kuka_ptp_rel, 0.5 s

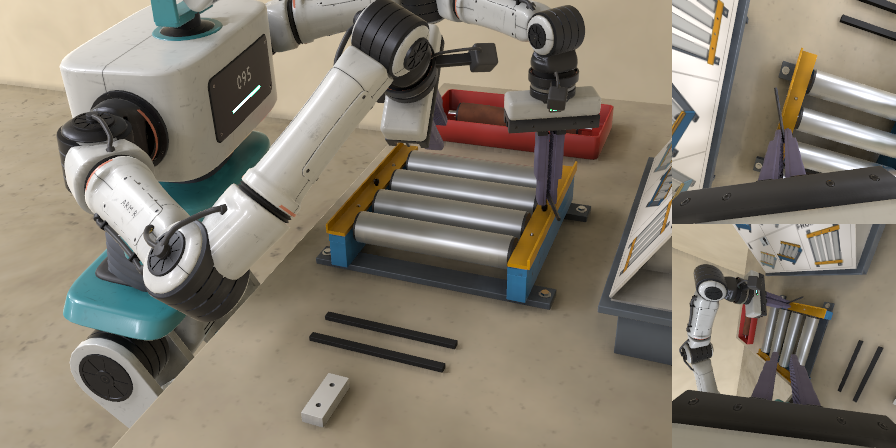R joints 84 43 -47 95 -65 92 -120, 453 -95 301, 0 71 -71, 0 -71 -71, 22. L joints 101 15 -98 60 101 -91 -28, 577 111 108, 0 1 -100, -95 -31 0, 4. Torso joints 280. Base. Camera 677 -1054 755, -31 80 -51, 95 32 -8

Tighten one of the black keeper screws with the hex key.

L: PTP_REL {A1 -1.41, A2 2.18, A3 3.24, A4 3.91, A5 -2.80, A6 -1.01, A7 -60.26}
L: GRIP(0.0)
